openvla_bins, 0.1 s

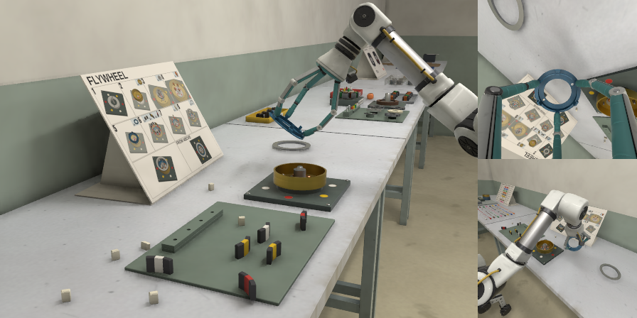R 133 -100 1246, -59 76 26, 4 35 -94, 88, tips 0 -50 199, 44 26 199, -44 25 199. Base. Camera 356, 0 -96 -26

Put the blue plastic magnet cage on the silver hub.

128 131 121 126 130 116 107 128 128 128 128 128 128 128 128 128 128 128 128
